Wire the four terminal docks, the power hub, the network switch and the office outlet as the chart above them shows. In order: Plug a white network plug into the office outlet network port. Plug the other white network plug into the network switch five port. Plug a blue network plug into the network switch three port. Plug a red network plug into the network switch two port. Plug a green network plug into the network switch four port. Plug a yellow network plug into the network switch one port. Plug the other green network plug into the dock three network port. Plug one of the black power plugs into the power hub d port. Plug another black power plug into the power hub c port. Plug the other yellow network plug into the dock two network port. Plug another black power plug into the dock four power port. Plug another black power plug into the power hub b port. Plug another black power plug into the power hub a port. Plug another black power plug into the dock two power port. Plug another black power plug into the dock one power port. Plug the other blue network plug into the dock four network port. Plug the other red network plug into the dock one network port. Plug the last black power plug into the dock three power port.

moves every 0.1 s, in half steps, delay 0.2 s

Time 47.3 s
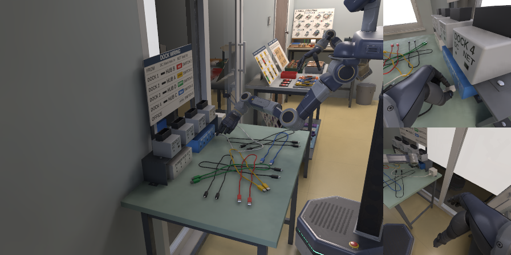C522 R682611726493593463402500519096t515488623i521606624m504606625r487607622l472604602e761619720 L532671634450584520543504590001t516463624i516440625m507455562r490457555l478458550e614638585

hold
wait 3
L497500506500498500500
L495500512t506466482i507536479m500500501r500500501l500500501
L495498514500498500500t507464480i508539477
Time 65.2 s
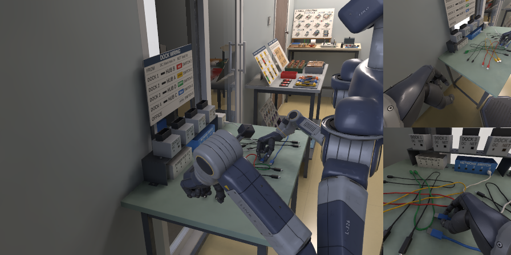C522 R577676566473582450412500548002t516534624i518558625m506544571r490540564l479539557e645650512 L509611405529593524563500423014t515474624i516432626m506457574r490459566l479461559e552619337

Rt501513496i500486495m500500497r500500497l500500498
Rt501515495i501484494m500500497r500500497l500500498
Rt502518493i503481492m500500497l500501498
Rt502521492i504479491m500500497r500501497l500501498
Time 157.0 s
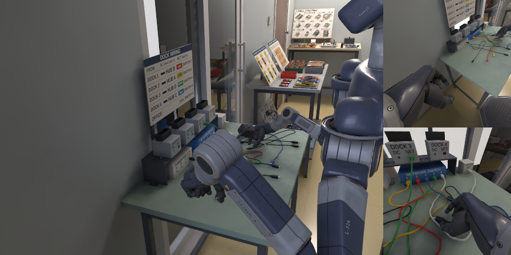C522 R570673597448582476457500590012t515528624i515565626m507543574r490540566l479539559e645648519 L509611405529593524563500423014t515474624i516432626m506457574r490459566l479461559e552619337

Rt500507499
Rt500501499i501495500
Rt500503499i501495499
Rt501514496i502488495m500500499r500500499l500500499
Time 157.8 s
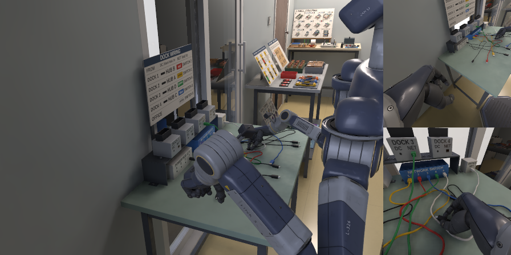C522 R568675596448582475456500590002t516531625i516553625m507543573r490540565l479539558e644648519 L509611405529593524563500423014t515474624i516432626m506457574r490459566l479461559e551619337

Rm500500497l501501498
Rm500500497r500500497l500500498
hold
Rm500500497r500500497l500500498
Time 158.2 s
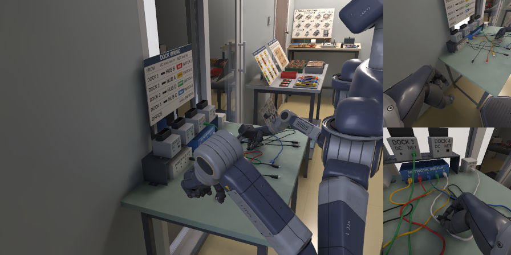C522 R568675596448582475456500590001t516533624i517553625m507543568r491540561l479540555e644648519 L509611405529593524563500423014t515474624i516432626m506457574r490459566l479461559e551619337

R494506503
R491506509m500500497r499501498l500501498
R493506513500500500500
R495506514
R497506510m500501499r500502499l500501499
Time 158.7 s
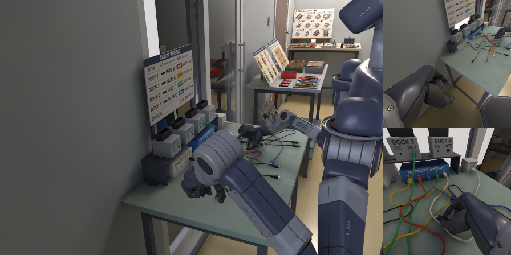C522 R567675597448582475456500590001t516533624i517553625m507543565r490540558l479540552e644648520 L509611405529593524563500423014t515474624i516432626m506457574r490459566l479461559e551619337

hold
hold
hold
Rt502528489i504477488l500500501
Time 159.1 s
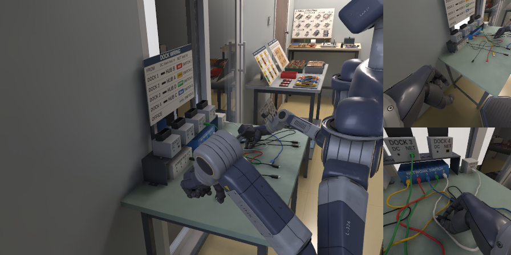C522 R566675599448582475456500590001t516533624i517553625m507544563r490542556l478541551e643647522 L509611404529593524563500423014t515474624i516432626m506457574r490459566l479461559e551619337

Rt500515495i501491495m500500502r500499504l501499503
Rt499500499i499507499m500499508r500498508l501498507
Rt499495500i499513500m500499510l500499504
Rt498494500i498513501
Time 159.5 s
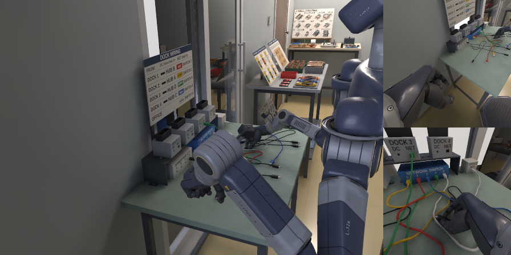C522 R566675599448582475456500590002t516533624i516554625m507544564r490541559l479541553e643647522 L509611405529593524563500423014t515474624i516432626m506457574r490459566l479461559e551619337

Rt498493500i499509501r500500502l500500502
Rt497493501i499504501m499500502r500500502l500500502
Ri499503501r500500502
R502504498l500500501
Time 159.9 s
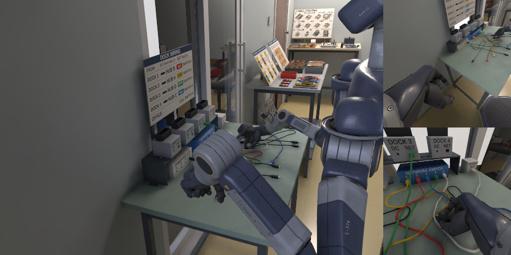C522 R566676599448582475456500590011t516528624i515565625m507544573r490540565l478540557e643647522 L509611405529593524563500423014t515474624i516432626m506457574r490459566l479461559e551619337

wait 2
Rl501499501
R506498501t497496500e508496505
R514488503
R519476508
R519470508t500501500i500499499
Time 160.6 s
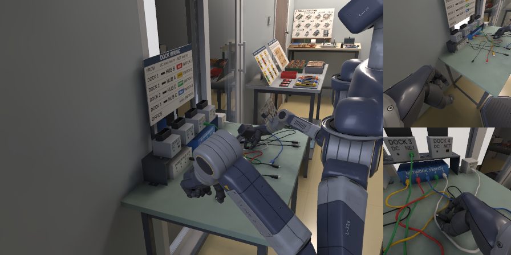C522 R566675599449582475456500590015t514525624i515567626m506543575r490540566l479539559e644647523 L509611405529593524563500423014t515474624i516432626m506457574r490459566l479461559e552619337

R515476507t502503500
R510488503i500499500
hold
hold
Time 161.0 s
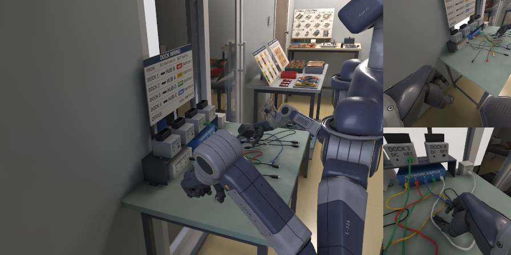C522 R570670601448582475456500590014t514526624i515566625m506543575r490540566l479539560e645646524 L509611405529593524563500423014t515474624i516432626m506457574r490459566l479461559e552619337

hold
R492510495500506500500
R483522492500512500500t500503500i500495500
R479526490500516500500t500504500i500494500
R483524490500516500500t500504500i500494500
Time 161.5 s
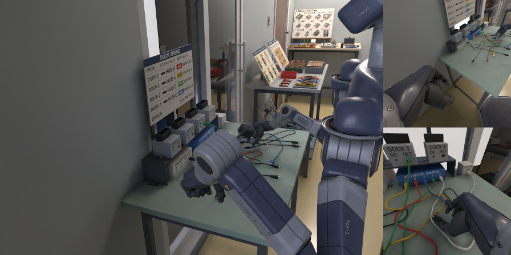C522 R569671601448582476458500591013t515527624i515567626m506543575r490540566l479539560e645646523 L509611405529593524563500423014t515474624i516432626m506457574r490459566l479461559e552619337

R491514493t500504500i501494500
Rt500504500i501494500
Rt500504500i501493500
Rt499504500i500493500
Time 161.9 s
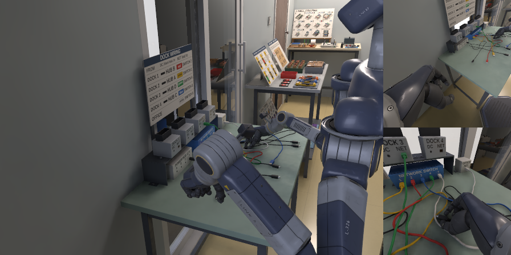C522 R565675599446582481467500594006t515531624i516560626m506543575r490540566l479539560e643649519 L509611405529593524563500423014t515474624i516432626m506457574r490459566l479461559e552619337

R500506500500500500500t500511497i502488496m500500499r500500499l500500499
Rt501523492i504477490m501500497r500500497l500500498
R500506498t502532487i506469484l501500497
Rm500500497r500500497
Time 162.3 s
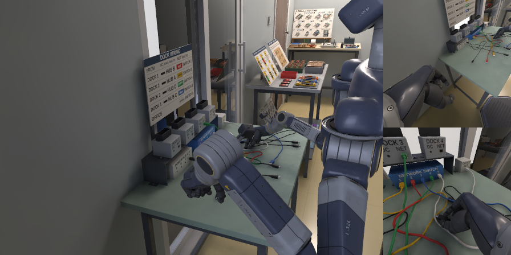C522 R565675599446582481467500594002t516532625i516554626m506543574r490540566l479539559e643649519 L509611405529593524563500423014t515474624i516432626m506457574r490459566l479461559e552619337

Rt503532487m500500497r500500497l501501497
Rm500500497r500500497
Rm500500497r500500497l500500498
Rm500500497r500500497l500500498
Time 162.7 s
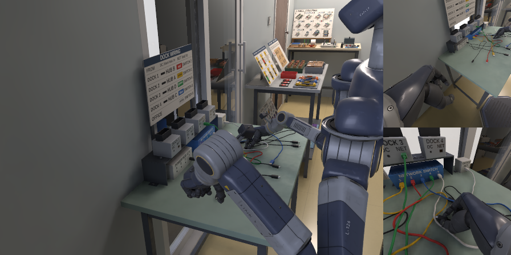C522 R565675599446582481467500594001t516533625i517553626m506543570r490540562l479539556e643649519 L509611405529593524563500423014t515474624i516432626m506457574r490459566l479461559e551619337

hold
Rm500500497r500501498l500501498
R500504498
R500492498
R498476498500502500500m500501498r499501499l500501499
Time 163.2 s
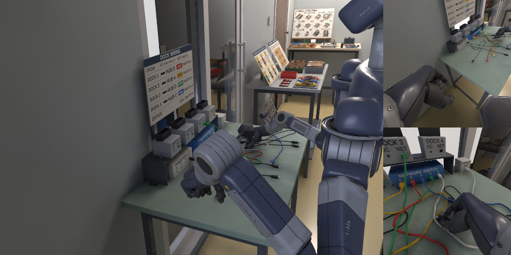C522 R565675599446582481467500594001t516533625i517553626m506544565r491540558l479540552e643649519 L509611405529593524563500423014t515474624i516432626m506457574r490459566l479461559e551619337

R491452491500504500500t503529489i505473487
R480434480500508500500t502521493i503481492m500501498r500501498e499496508
R465422469500514500500t501517495i502485494r500501499l500501499e493496509
R449418459500520500500t502518494i503483493e483496512
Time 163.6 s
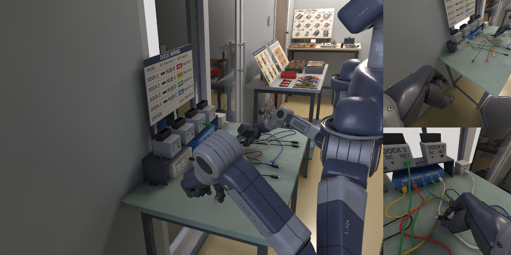C522 R563668598446582482469500595001t515533625i516554626m506545563r490541557l478541551e642648520 L509611405529593524563500423014t515474624i516432626m506457574r490459566l479461559e551619337

R436424448500524500500t503521493i504479492r499502499
R427438439500526500500t503524492i504476490
R420456434500530498500t504526490i503473487r500501500
R416472432500534498500t506529488i506472486
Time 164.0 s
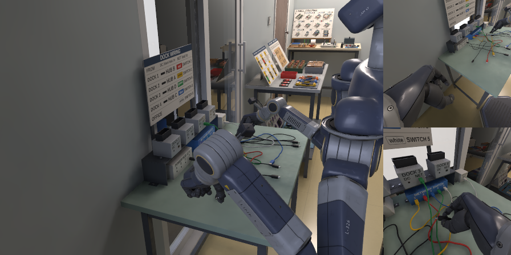C522 R551652589444582491485500599001t513534625i517554626m506545562r490543556l478542550e639648522 L509611405529593524563500423014t515474624i516432626m506457574r490459566l479461559e552619337

R412488430500534500500t507532486i506470484e433486526
R412500428500534500500e423480525
R414514430500534500500t507531487e414478516
R416528432500532500500e409478506
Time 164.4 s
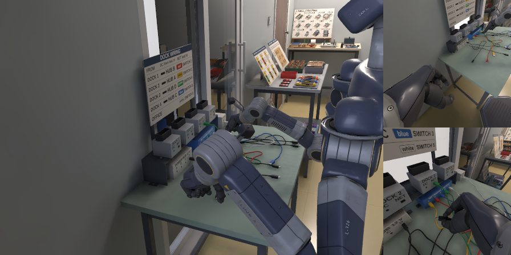C522 R532647574444583506510500600000t512534625i516554626m506545562r490543556l478542550e626646526 L509611405529593524563500423014t515474624i516432626m506457574r490459566l479461559e552619337

R423546439500530500500e416480494
R431560446500526500500t507528489i505472487e423482485
R440564456498522500500t508531487i506470485
R447562467498518500500
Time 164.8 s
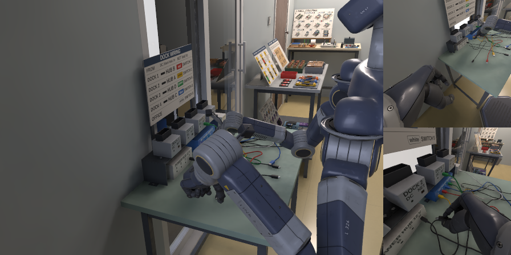C522 R514655560448583519533499594000t512534625i516554626m506545562r490543556l478542550e607642528 L509611405529593524563500423014t515474624i516432626m506457574r490459566l479461559e552619337

R451552484500512500500i506469484
R456540496500508500500
R465524505
R475514508
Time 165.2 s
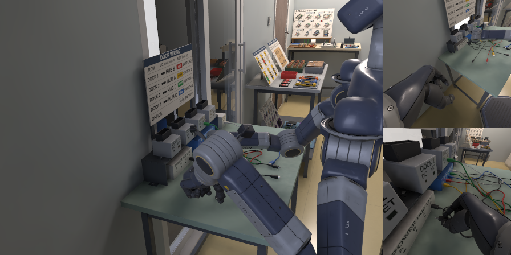C522 R502668555451583525544499590000t513534625i516554626m506545562r490543556l478542550e593638523 L509611405529593524563500423014t515474624i516432626m506457574r490459566l479461559e552619337

R489506507t507528489i505473487
R500500502t507520493i504481492r500500499
R502498500500500502500t506516495i502484494
Rt506516495i503484494
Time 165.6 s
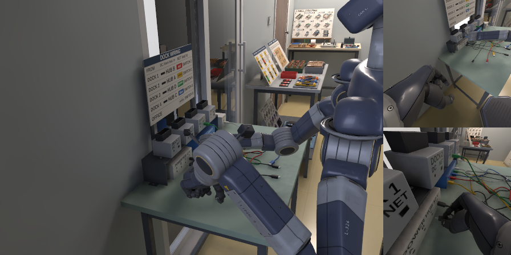C522 R497671556451583525545499589001t513534625i516554626m506545562r490543556l478542550e587635522 L509611405529593524563500423014t515474624i516432626m506457574r490459566l479461559e552619337

Rt504516495
Rt502516495
hold
R504498500
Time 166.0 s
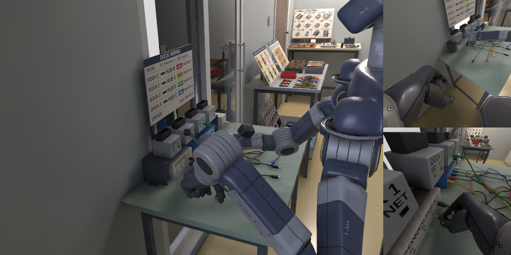C522 R497671556450583525545500589001t517534625i516555627m506545562r490543555l478542550e588635522 L509611405529593524563500423014t515474624i516432626m506457574r490459566l479461559e552619337

R504498502
hold
hold
hold
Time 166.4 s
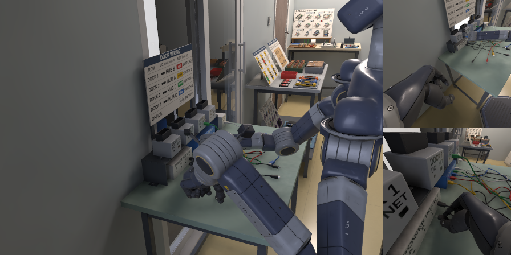C522 R497671556450583525545500589001t516534625i516555627m506545562r490543555l478542550e588635522 L509611405529593524563500423014t515474624i516432626m506457574r490459566l479461559e552619337

R498496504
R493492505502502502500
R491494505t501515495i503482493
R492496503500500502500
R494498501
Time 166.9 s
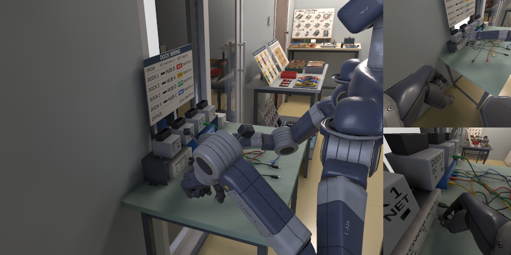C522 R496670557450583526546500589001t516534625i516555627m506545562r490543555l478542550e587634522 L509611405529593524563500423014t515474624i516432626m506457574r490459566l479461559e552619337

R496500502
hold
Rt506517495i500482493
R500498500t507516495i500483493
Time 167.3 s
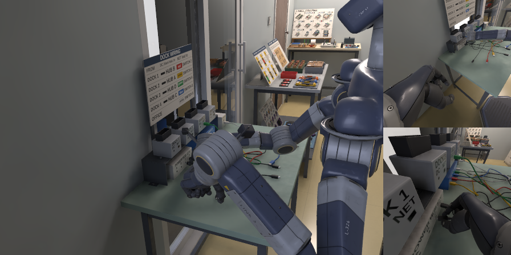C522 R494670557450582526546500589001t513534625i519554626m506545562r490543555l478542550e585633522 L509611405529593524563500423014t515474624i516432626m506457574r490459566l479461559e552619337

Rt507518494i500480491
Rt508523492i502476489
R506500499t508526490i502473487
R512498497t509528489i503471486
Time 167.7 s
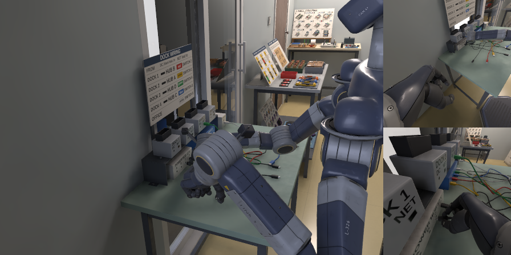C522 R494670557450582526546500589001t513534625i520554626m506545562r490543555l478542550e585633522 L509611405529593524563500423014t515474624i516432626m506457574r490459566l479461559e552619337

R518500496t507521493i504479491
R518498496t504516495i503484494
hold
R504500500t501517495
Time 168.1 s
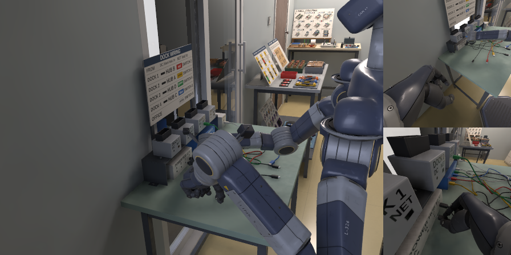C522 R496670556450582526546500589001t517533625i516554626m506545562r490543555l478542550e587634522 L509611405529593524563500423014t515474624i516432626m506457574r490459566l479461559e552619337

hold
hold
R498500504500496500500
R493502507498490498500
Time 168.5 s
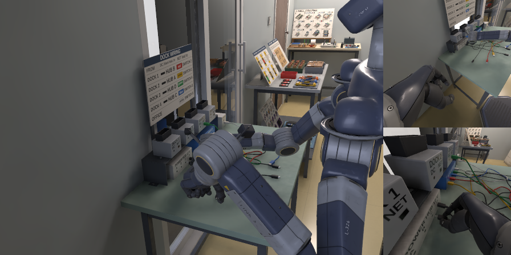C522 R497670556450582526546500589002t517533625i517554626m506545562r490543555l478542550e588635522 L509611405529593524563500423014t515474624i516432626m506457574r490459566l479461559e552619337

R493502507498492498500
R495500506
R494498503500498500500
R494498501
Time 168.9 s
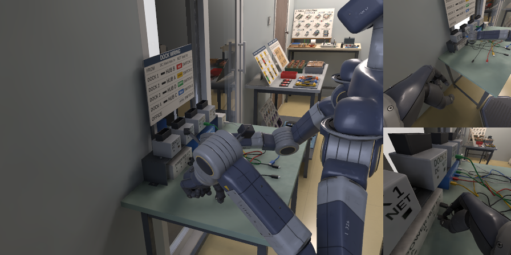C522 R495670557449583523542500591002t517533625i517554626m506545562r490543555l478542550e588635523 L509611405529593524563500423014t515474624i516432626m506457574r490459566l479461559e552619337

R496498500t501517495
Rt501519494i502480492
Rt501522492i503477490
Rt502524491i503474488
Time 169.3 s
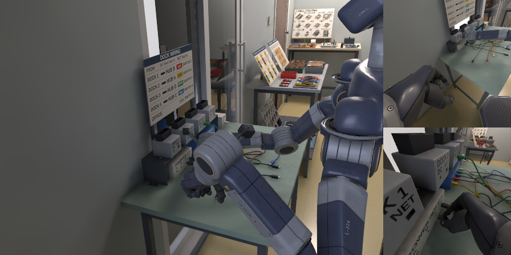C522 R494670557450583523541500591002t517533625i517555627m506545562r490543555l478542550e587634522 L509611405529593524563500423014t515474624i516432626m506457574r490459566l479461559e552619337

Rt503526490i502470486
Rt504529488i505469484
Rt504530487i506468483
Ri506468484
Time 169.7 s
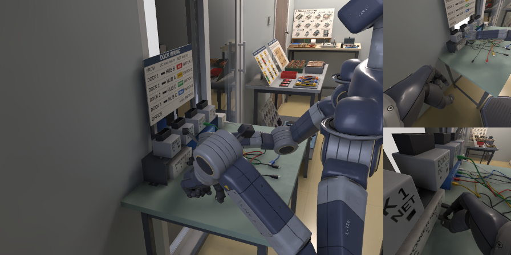C522 R494670557450583523541500591001t515534625i516555626m506545562r490543555l478542550e587634522 L509611405529593524563500423014t515474624i516432626m506457574r490459566l479461559e552619337

hold
hold
hold
R494500497500500500500t504534484i507463479r500500501
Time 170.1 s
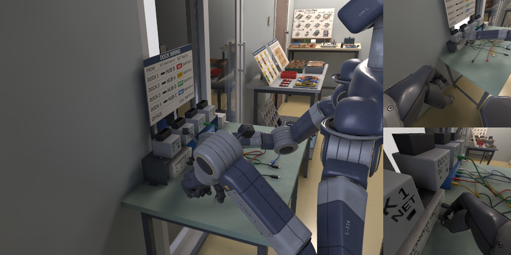C522 R494670557450583523541500591000t516535625i516555627m506545562r490543555l478542550e587634522 L509611405529593524563500423014t515474624i516432626m506457574r490459566l479461559e552619337

R488500495500502500500t506540479i510457472
R486498495t506541477i510456470
R488500497500502502500i510455470
R488500499t506540478i510455471
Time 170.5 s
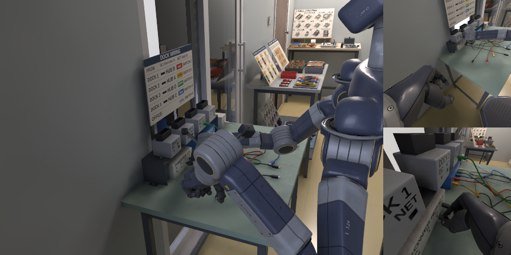C522 R493670557450583524542500591000t515535625i516555627m506545562r490543556l478542550e585633522 L509611405529593524563500423014t515474624i516432626m506457574r490459566l479461559e552619337

Rt507537480i511453469
Rt507535481i512451468
hold
Ri512450467
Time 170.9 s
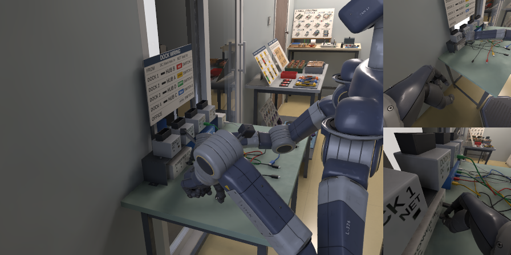C522 R493670557451583524544500590000t514539623i515559627m506545562r490543556l478542550e584632521 L509611405529593524563500423014t515474624i516432626m506457574r490459566l479461559e552619337

R490498497
R488498495
R484498497500500502500
R480498498t507533482
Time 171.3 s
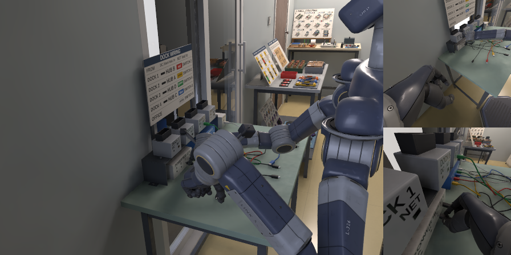C522 R493670557451583524544500590000t514539623i515559627m506545562r490543556l478542550e584632521 L509611405529593524563500423014t515474624i516432626m506457574r490459566l479461559e552619337

R476498500500500502500
R474496500500500502500t507532483i512448466
R478496500t509535480i511450470
hold
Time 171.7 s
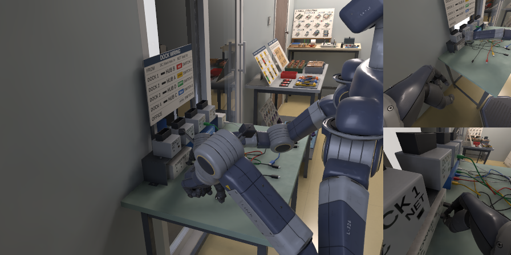C522 R492670557452584525546500589000t512541622i515561627m506545562r490543556l478542550e581630520 L510611405529593524563500423014t515474624i516432626m506457574r490459566l479461559e552619337

hold
hold
hold
hold
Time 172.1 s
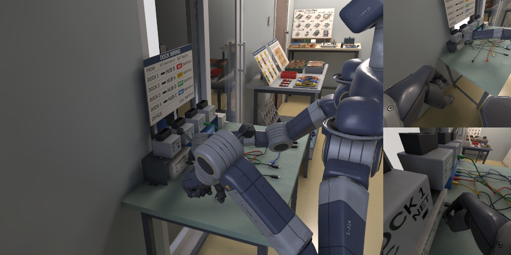C522 R491670557452584526547500588000t509545621i515563628m506545562r490543556l478542550e580629520 L510611405529593524563500423014t515474624i516432626m506457574r490459566l479461559e552619337

hold
hold
hold
hold
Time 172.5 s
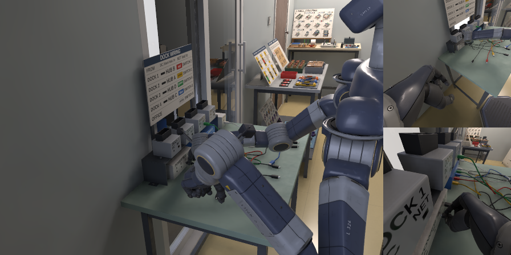C522 R491670557452584526547500588000t509545621i515563628m506545562r490543556l478542550e580629520 L510611405529593524563500423014t515474624i516432626m506457574r490459566l479461559e552619337

R490498499t511529483i511449471
R496500500t510526486i510451475e505500509
R500500498t510524487i510454477
R504500498500498502500t507518492i507464486
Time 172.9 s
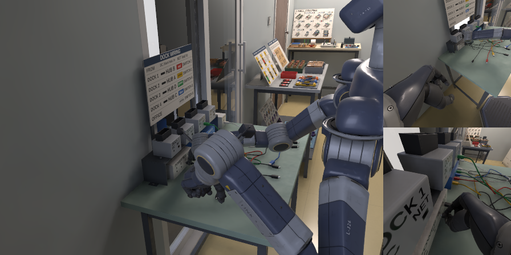C522 R491670557452584526547500588000t509545621i515563628m506545562r490543556l478542550e580629520 L509611405529593524563500423014t515474624i516432626m506457574r490459566l479461559e552619337

R504500498t502507497i502487497
Rt499501499i500502500
Rt499500499i500504500
Rt499499499i499504499
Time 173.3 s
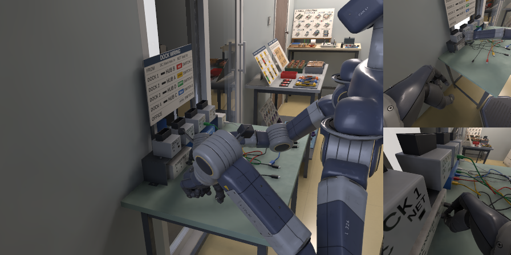C522 R491670557451583525546500589000t510542622i515562628m506545562r490543556l478542550e582630522 L509611405529593524563500423014t515474624i516432626m506457574r490459566l479461559e552619337

Rt500497500i500503499
Rt503490502i500503498m500499505r500498503l500498504
Rt504491503i500499499m500499504r500499503l501497504
Rt504493502i500497499m500499507r500498506l500499504
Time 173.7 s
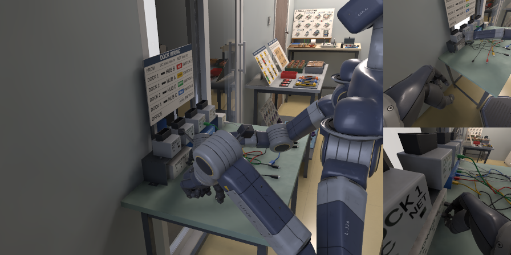C522 R491670557451583525545500589000t509541621i515567627m506545562r490543556l478542550e582630521 L509611404529593524563500423014t515474624i516432626m506457574r490459566l479461559e552619337

Rt503497501i500496499m500500504r500499505l500500502
Ri500497499m500500503r500500504l500500502
R506500499502508502500i500497500m500500502r500500502
R510502499502514502500m500500502r500500502l500500502
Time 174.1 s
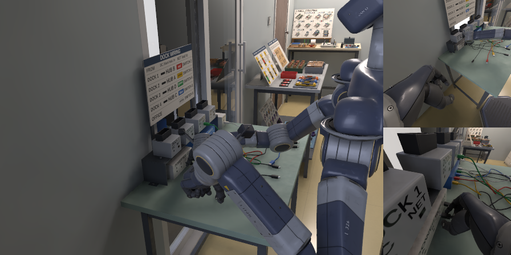C522 R491670557451583525545500589008t514532624i515566626m507543569r490541562l478540555e582630521 L509611405529593524563500423014t515474624i516432626m506457574r490459566l479461559e552619337

R512504499502516502500m500500502
R512506499502516502500m500500502r500500502l500500502
R508502499502510502500m500500502
R504500500m500500502l501499502
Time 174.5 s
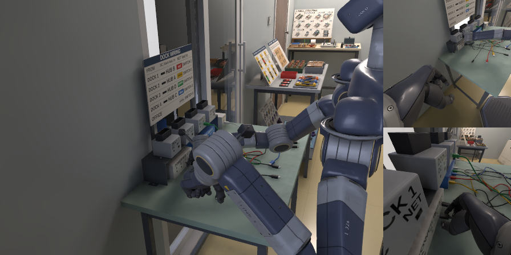C522 R493671557452582530553500585007t514531624i515564626m507543571r490541565l478540557e581630520 L509611405529593524563500423014t515474624i516432626m506457574r490459566l479461559e552619337

hold
Rt501503501i501494500
hold
Rt500504500i501493499
